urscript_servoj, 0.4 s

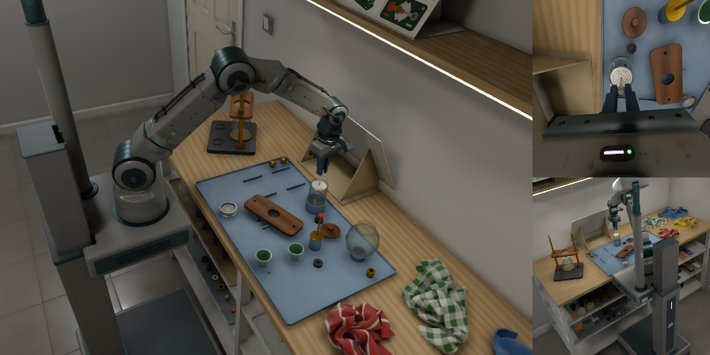R joints 19 39 9 84 -7 57 -109, 626 -136 178, 0 0 -100, -99 -17 0, 13. Torso joints 601. Base. Camera -140 -964 1024, 43 65 -63, 86 -51 7
servoj([0.3361, 0.6894, 0.1524, 1.4679, -0.1155, 0.9942, -1.8977])
rq_move(225)
set_torso([0.601])
set_base([0.000, 0.000, 0.0000])

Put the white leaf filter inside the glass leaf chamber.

servoj([0.3341, 0.7466, 0.1476, 1.4994, -0.1274, 0.9067, -1.8892])
rq_move(235)
set_base([0.000, 0.000, 0.0003])
